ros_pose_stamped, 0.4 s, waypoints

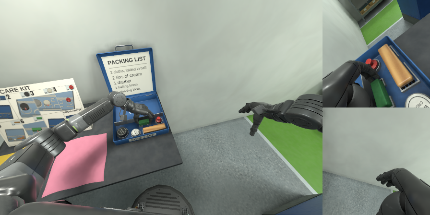R 410 -341 194, 0 0 -100, 100 0 0, 96, tips 15 -12 123, 21 106 124, 4 106 125, -13 107 122, -28 104 102. L 480 147 37, -2 0 -100, -34 94 1, 57, tips 15 -11 124, 24 -84 126, 6 -83 126, -10 -43 57, -21 -42 52. Base. Head 5 48. Camera 75 6 631, 66 6 -75, 9 -100 0
right_pose: {position: {x: 0.4098, y: -0.3415, z: 0.1940}, orientation: {x: -0.707, y: -0.707, z: -0.001, w: 0.001}}
right_gripper: {position: 0.0960}
right_thumb: {thumb_x: 0.0150, thumb_y: -0.0120, thumb_z: 0.1231}
right_index: {index_x: 0.0211, index_y: 0.1056, index_z: 0.1242}
right_middle: {middle_x: 0.0039, middle_y: 0.1063, middle_z: 0.1253}
right_ring: {ring_x: -0.0125, ring_y: 0.1067, ring_z: 0.1216}
right_little: {little_x: -0.0281, little_y: 0.1044, little_z: 0.1022}
left_pose: {position: {x: 0.4797, y: 0.1466, z: 0.0366}, orientation: {x: 0.173, y: -0.985, z: -0.001, w: 0.008}}
left_gripper: {position: 0.0573}
left_thumb: {thumb_x: 0.0146, thumb_y: -0.0112, thumb_z: 0.1244}
left_index: {index_x: 0.0238, index_y: -0.0837, index_z: 0.1255}
left_middle: {middle_x: 0.0060, middle_y: -0.0833, middle_z: 0.1259}
left_ring: {ring_x: -0.0097, ring_y: -0.0428, ring_z: 0.0568}
left_little: {little_x: -0.0214, little_y: -0.0417, little_z: 0.0517}
base: {forward: 0.0000, left: 0.0000, turn_left: 0.000}
head: {pan: 0.086, tilt: 0.837}

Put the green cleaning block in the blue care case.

right_pose: {position: {x: 0.4106, y: -0.3417, z: 0.1936}, orientation: {x: -0.707, y: -0.707, z: 0.001, w: 0.000}}
left_pose: {position: {x: 0.4790, y: 0.1468, z: 0.0323}, orientation: {x: 0.173, y: -0.985, z: -0.004, w: 0.005}}
left_gripper: {position: 0.0421}
left_thumb: {thumb_x: 0.0149, thumb_y: -0.0194, thumb_z: 0.1241}
left_index: {index_x: 0.0232, index_y: -0.0802, index_z: 0.1256}
left_middle: {middle_x: 0.0066, middle_y: -0.0772, middle_z: 0.1244}
left_ring: {ring_x: -0.0098, ring_y: -0.0428, ring_z: 0.0567}
left_little: {little_x: -0.0214, little_y: -0.0407, little_z: 0.0517}
base: {forward: -0.0004, left: -0.0004, turn_left: 0.000}
